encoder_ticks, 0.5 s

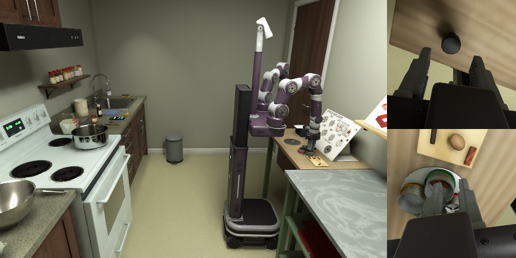R joints -11 17 48 104 1 10 70, 348 -132 69, 1 1 -100, -87 -49 -1, 21. L joints 39 22 32 126 -34 0 10, 250 343 84, 0 0 -100, 27 -96 0, 54. Torso joints 793. Base. Camera -459 -1726 808, -2 94 -35, 100 2 0
1924,2245,2596,3231,2063,2162,2844,21,2492,2298,2414,3479,1666,2050,2166,54,793,0,0,2048

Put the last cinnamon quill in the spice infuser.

1993,2217,2608,3274,2073,2138,2969,21,2492,2297,2415,3478,1666,2050,2167,54,793,0,0,2048
